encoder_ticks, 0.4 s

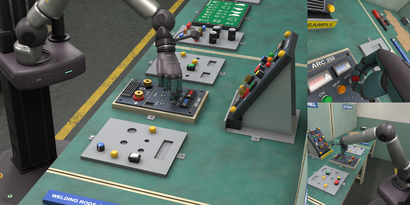R joints -55 39 -33 82 -21 42 68, 608 242 56, 4 -6 -100, 92 -39 6, 8, tips 15 34 124, 24 59 125, 6 56 125, -10 43 56, -22 42 51. Torso joints 520. Base. Camera 1744 -600 870, -71 48 -51, 56 83 0
1424,2495,1676,2986,1814,2521,2818,8,15,34,124,24,59,125,6,56,125,-10,43,56,-22,42,51,520,0,0,2048

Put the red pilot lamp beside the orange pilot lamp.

1422,2503,1675,2990,1813,2511,2825,0,16,44,121,23,53,123,6,52,123,-10,42,56,-21,41,51,520,0,0,2048
